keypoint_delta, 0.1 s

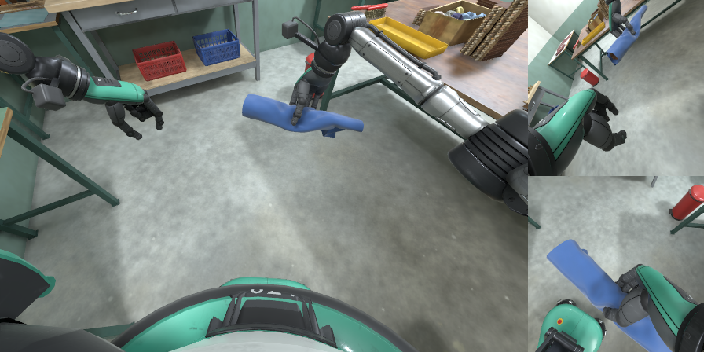R 80 372 437, -26 82 -51, -7 51 86, 23, tips 19 19 125, 21 61 127, 4 53 126, -12 53 121, -28 51 110. L -277 333 352, 0 100 -1, -76 0 -65, 20, tips 15 -22 124, 16 -72 125, 6 -43 74, -10 -41 66, -21 -39 60. Base. Head 4 52. Camera 526, 0 83 55, 100 1 0

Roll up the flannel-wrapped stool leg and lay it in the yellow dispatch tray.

R500500500499506513501492488t498522495i499485495m500495497r500499500l500498499 L500500500503500504496500498t500500500i500500500m500500500r500500500l501500499 B508498498
